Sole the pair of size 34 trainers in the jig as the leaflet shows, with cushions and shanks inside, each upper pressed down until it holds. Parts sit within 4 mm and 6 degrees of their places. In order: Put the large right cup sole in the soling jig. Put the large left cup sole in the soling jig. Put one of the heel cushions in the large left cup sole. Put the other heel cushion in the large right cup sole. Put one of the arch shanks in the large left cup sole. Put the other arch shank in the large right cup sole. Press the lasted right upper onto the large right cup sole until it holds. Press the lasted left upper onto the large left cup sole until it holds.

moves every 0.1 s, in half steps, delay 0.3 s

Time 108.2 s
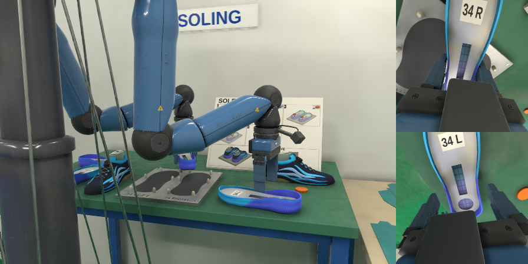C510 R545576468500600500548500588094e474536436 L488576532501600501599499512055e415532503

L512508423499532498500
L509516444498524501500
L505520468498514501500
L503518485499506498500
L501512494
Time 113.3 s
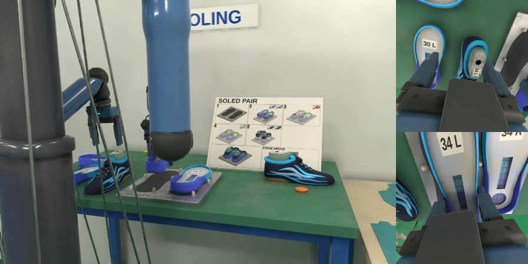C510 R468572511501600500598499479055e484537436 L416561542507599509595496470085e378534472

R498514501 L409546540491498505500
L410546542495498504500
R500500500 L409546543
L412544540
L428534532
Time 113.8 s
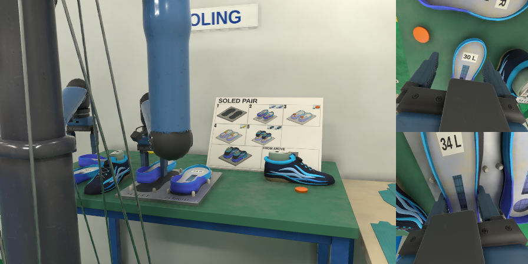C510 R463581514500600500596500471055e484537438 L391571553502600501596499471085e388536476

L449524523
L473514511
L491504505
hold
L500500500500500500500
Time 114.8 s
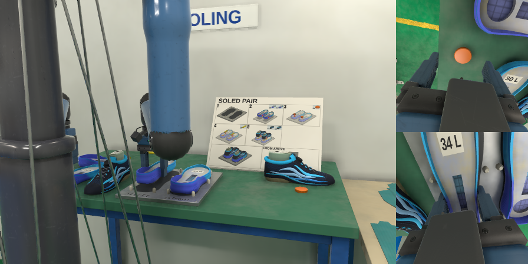C510 R463581514500600500596500471055e484537438 L369582562500600500596500471085e389537486

R500510500 L500512500
hold
hold
R500500500500500500530 L500500500500500500483
hold
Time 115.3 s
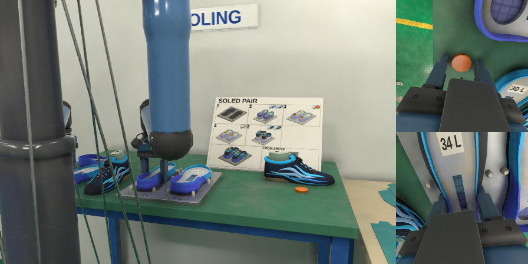C510 R463586514500600500596500472055e484537437 L370589562500600500596500471052e390537485

hold
hold
hold
hold
hold
hold
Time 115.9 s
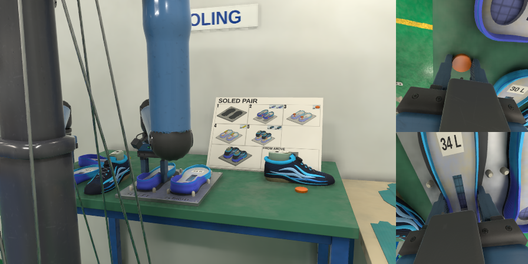C510 R463586514500600500596500472055e484537437 L370589562500600500596500471037e390537485

hold
hold
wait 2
R500472500 L509478495500500500493
R503446500 L524456491
R520438496 L552450481
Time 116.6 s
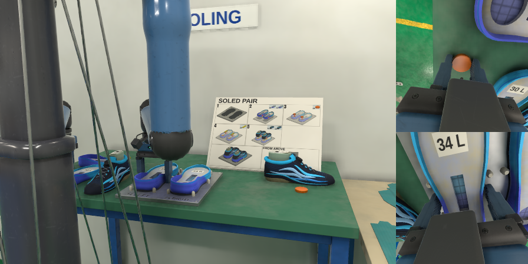C510 R463586514500600500596500472085e484537437 L370589562500600500596500471037e390537485

R542446492 L575452472500500500504
R571468486 L586454467
R594490483 L588456462499500498504
R605500480 L587456461500500497500
R606502481 L584458461503502497500
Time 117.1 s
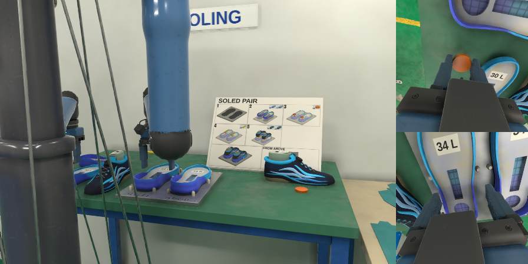C510 R466575514500600501596500472085e484537438 L378581559500600500596501471036e389536480

R604502483499502498500 L583458459508502494500
R606502481 L583458456509500492500
R606504481 L583460453508500491500
R606506481 L583464451507500489500
R607508483 L584478445504500489500
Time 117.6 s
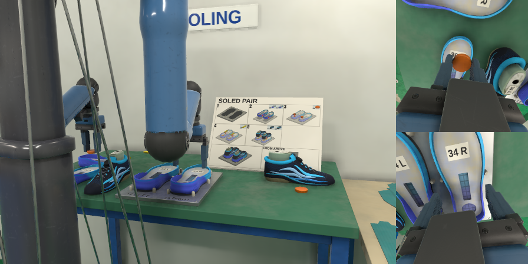C510 R495573509499600500596501471085e482537433 L404567548501600504595501470035e383535473

R607510483 L585490439499500493500
R607512483 L584500435495500494500
R606514481 L580508433
R607514483 L576518431496500501500
R607514483 L572528429495500504500
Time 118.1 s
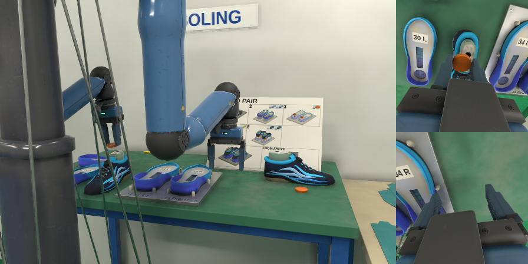C510 R524574504499600500596501471085e482537439 L426559534507599510595496470035e373534475

R607514483 L569532429498500507500
R607514483 L566534429501500507500
R606514481 L560534431501500504500
R601512482 L551536439503500500500
R583510485 L537542457503500497500
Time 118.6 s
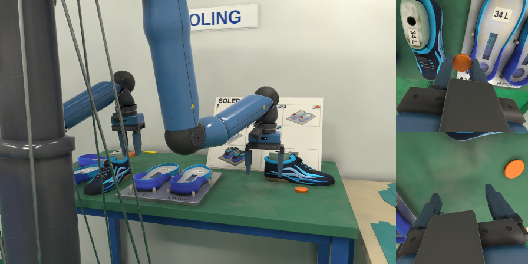C510 R553578499499600500596501471085e493536449 L447565515505600508596497471035e373536486

R559508491 L521544475502500499500
R530502496 L508538488
L502526496
L500514500
R500500500 L500504500
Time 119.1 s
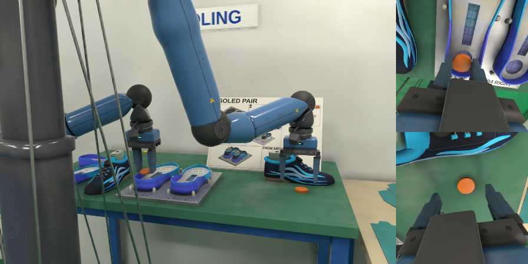C510 R576582495499600500596501471085e508532455 L458576501503599510596500471035e379537491

hold
hold
hold
hold
R498518501500500500467 L500502500
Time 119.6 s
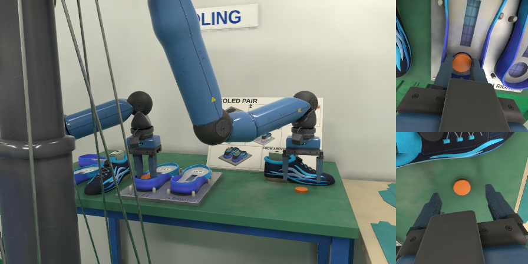C510 R577582495500600500596500471085e509532455 L459579501503599510596500471035e379537491

R498536501 L502506499
R499536498 L503508500
R502524499 L502506499
R500512500 L500504497
L497502497
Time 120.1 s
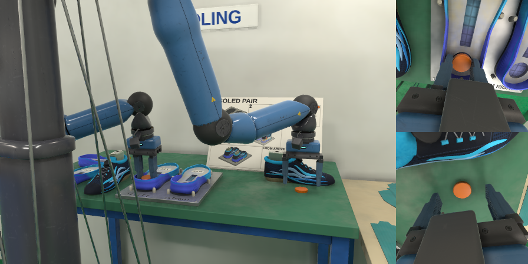C510 R577586495500600500596500471085e509532455 L459580501503599510596500471035e379537491

L499504498490500503500
L500504500479500506500
L500502500484500505500
L500500500
hold
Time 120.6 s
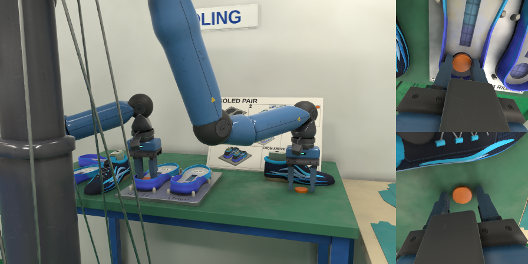C510 R577589495500600500596500471052e508532455 L459581500502600507596500471035e379537491

hold
R499500498500502500483 L500500500500500500510
L500500500500500500507
R500500500500500500500
hold
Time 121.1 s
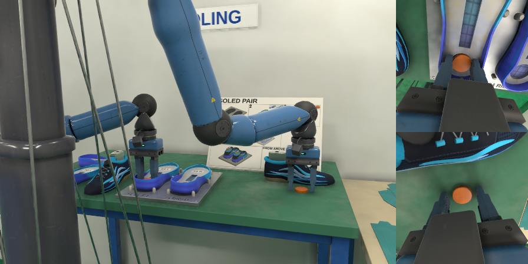C510 R578589495500600500596500471052e508532455 L459582500500600500596500471035e381537490

hold
hold
hold
hold
R486480498500500500493 L498474501500502500500
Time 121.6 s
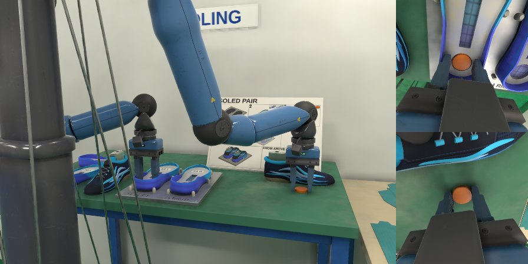C510 R577589495500600500595500470037e508532455 L459582500500600500596500471042e381537490

R466462499 L498452510500506500500
R435462499 L496454537500522500500
R407472496 L490468564500540500500
R394478496 L487486585500554500500
R392480497 L483500596500562500500
R391480495 L482506602501566502500
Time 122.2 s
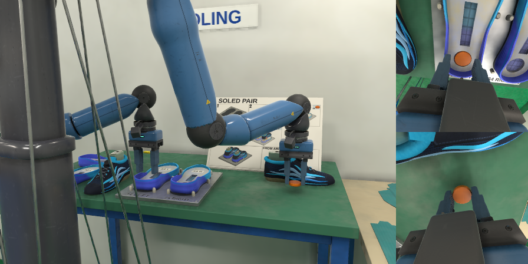C510 R570583495500600500595500470035e502534453 L459574504500600500593500463042e383537490

R391480495 L481508600503566500500
R392482497 L477508598503566500500
R392482497 L474506598501566502500
R391480495503500500500 L471506598501566502500
R392480497507500499500 L468508598500568500500
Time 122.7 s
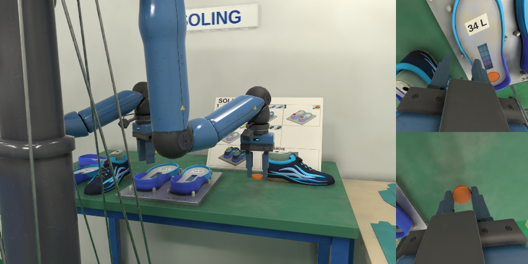C510 R540577493501600500595499470035e483537440 L454574530500600500558499419042e387537491

R392484497509500498500 L464508596502568499500
R392486497509500498500 L463506594503564500500
R396494499510500500500 L459506595503552500500
R405504500508500501500 L455508598501538502500
R428522499506500501500 L453508597501520502500
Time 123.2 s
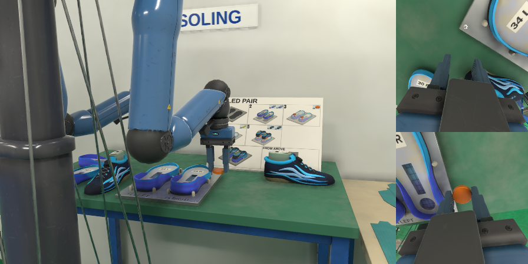C510 R514572492502600503595499470035e473535422 L447575554500600499505499400042e394537498

R454538501506500501500 L450508597
R477538500 L447510594
R492528499 L443510592
R497514500 L441514589
L441516583
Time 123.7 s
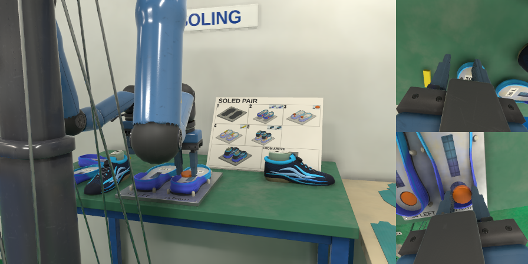C510 R490575492504599510595499470035e480531407 L433577582500600499470499405042e398534512

L452514567
L464508547
L482504525
R500500500
hold
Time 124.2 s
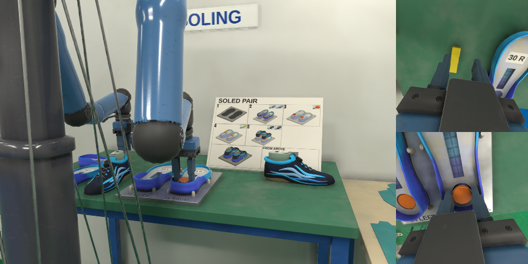C510 R488579491503599511595500470035e481530406 L419581603500600499470499405042e397529528

hold
hold
hold
R500506500 L500520500
R500512500500498500500 L502536499
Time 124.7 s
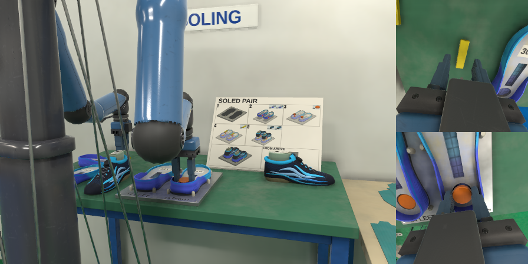C510 R488579492503599511595500470035e481530406 L415582608500600500470500405042e397528530

R500510497 L500534497
R499504496498500501500 L500524500
R499504498488500504500 L500514500
R500506500479500506500
R501504502484500505500
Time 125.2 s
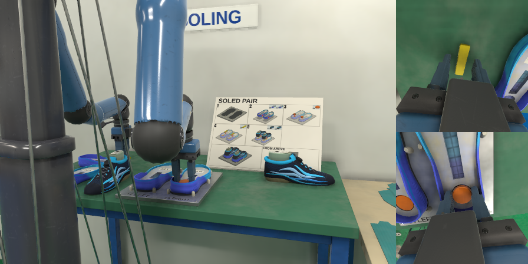C510 R488581491503599511596500471035e481530406 L415588608500600500470500405042e397528530

hold
hold
hold
L499498498
hold
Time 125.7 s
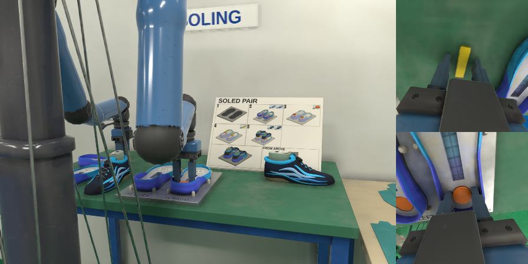C510 R488582492500600500596500471035e480533413 L415589608500600500470500405042e397528530

R500500500500500500510 L500500500500500500473
R500500500500500500508
hold
hold
hold
hold
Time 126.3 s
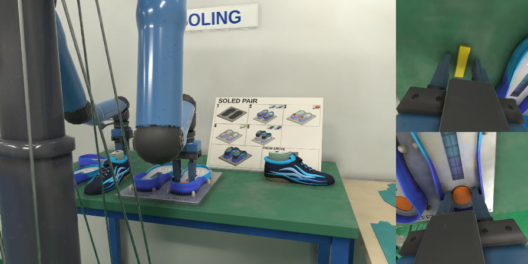C510 R488582491500600500596500471035e480533412 L415589608500600500470500405042e397528530

hold
hold
R501472502500502500500 L508480491500496500494
R508450504500508500500 L519462479500488500500
R530452515500524500500 L540460460500476500500
R553470527500544500500 L556466439500464500500
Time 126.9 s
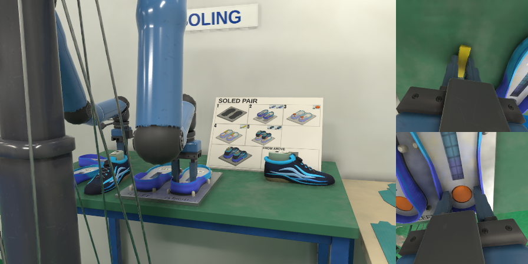C510 R488581491500600500596500471043e480533412 L415589607500600500470500405017e397528530

R569486537500558500500 L565472427500460500500
R580496541499564498500 L565476424500458500500
R581500543499566498500 L562480421499456498500
R581502543500566500500 L560484418499456498500
R581502543500566500500 L556488416497456500500
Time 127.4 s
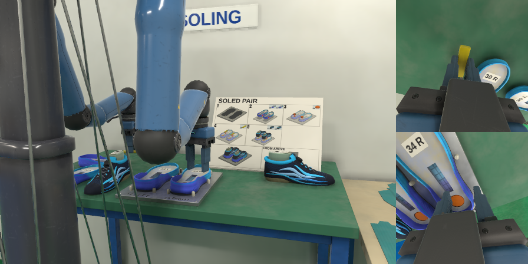C510 R501572498499600500579501438043e478535423 L429579593500600501499501400017e399531521

R580502541500566497500 L553492413497456500500
R580502541500566497500 L551494410499454498500
R581502543500566500500 L550494409500454500500
R581502543500566500500 L546492407500456500500
R577502541500562497500 L541492408499456498500
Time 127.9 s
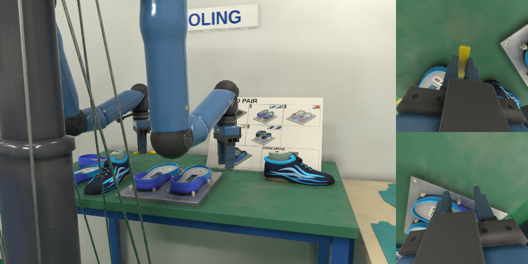C510 R521573509499600500533500406043e484537442 L443575573500600500536501407017e400535508

R562502532500552497500 L537494406500454497500
R544500523502538499500 L533494404503454497500
R522498511502520499500 L530492404503456497500
R505498503 L527494403503456495500
L524498406503458495500
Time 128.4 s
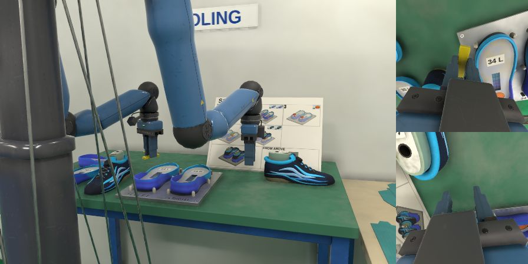C510 R542574520500600500475500403043e496535457 L455573547500600502571501430017e396536498

L520504417502464496500
L514518437500472497500
L509530460500482497500
R500500500 L504532479500490497500
L502524490
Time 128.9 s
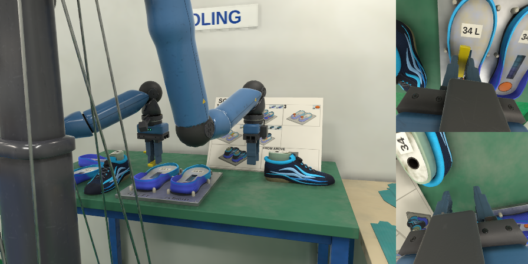C510 R545574521500600500466500406043e497534459 L463573521502600506594501465017e390537492

L500512497500500500500
hold
hold
L501504502
L501508502
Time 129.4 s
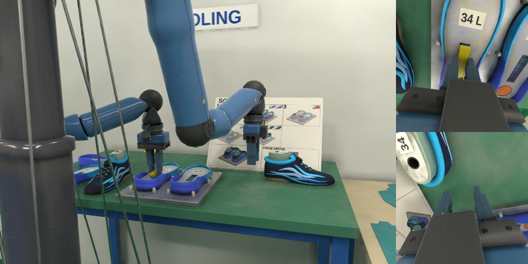C510 R545574521500600500466501406043e497534459 L464579516502600507596500471017e387537491

L501508502
L500506500
L499504498
L499502496
L499504496493498501500
L499504498487498503500
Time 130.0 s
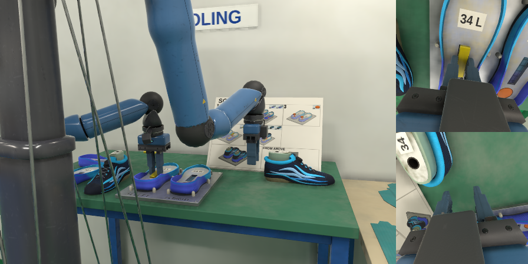C510 R545574521500600500466500406043e497534459 L464581517502600507596500471017e387537491

L500502503490500503500
hold
L500500500
hold
L499500498500500500520
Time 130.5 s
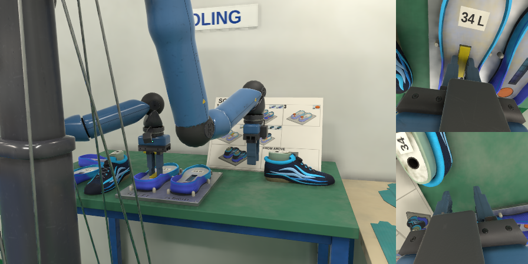C510 R545574521500600500466501406043e497534459 L464582516500600500596500472017e389537491

hold
L500500500
hold
hold
hold
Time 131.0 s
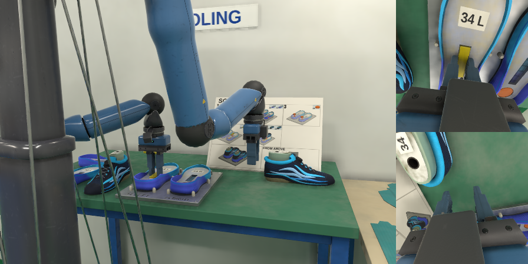C510 R545574521500600500466501406043e497534459 L464582516500600500596500472017e389537491

hold
hold
R501474502500500500513 L500476503
R508450501503500497500 L498456510
R532444505506500495500 L495458535
R560452508508500494500 L489474563500502500500
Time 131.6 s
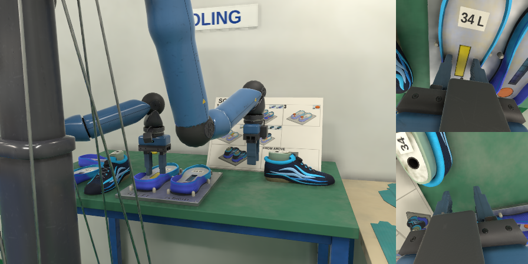C510 R545573521500600500466500406043e497534459 L464581516500600500596500472037e389537492

R583468510503500497500 L484490585500504500500
R592488508494500502500 L483502596
R577498507491500505500 L482506602501504502500
R555500504494500505500 L482508602501504502500
R527498501 L482506602501504502500
